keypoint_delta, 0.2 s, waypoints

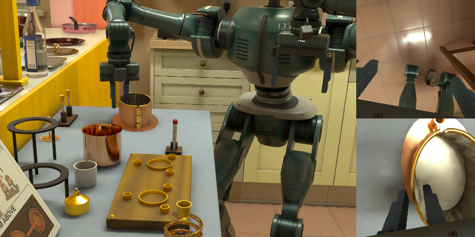R -163 373 1284, 0 100 0, 98 0 19, 24. L 296 249 1060, 0 100 0, -90 0 43, 110. Base. Camera 427, 1 31 95, 100 -2 0

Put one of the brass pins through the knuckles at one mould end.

R500497500500501500500501500 B500500500
